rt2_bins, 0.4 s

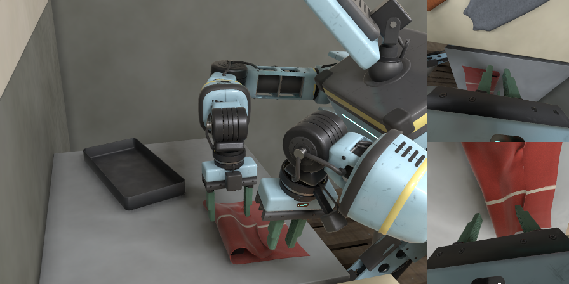R 488 14 879, -2 2 -100, -100 2 2, 70. L 474 268 977, 7 -26 -96, 100 -3 9, 22. Base. Camera 745 863 1435, -23 -89 -40, -97 25 0

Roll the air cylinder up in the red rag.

0 128 128 124 128 128 128 93 128 130 128 128 128 128 204 128 128 128
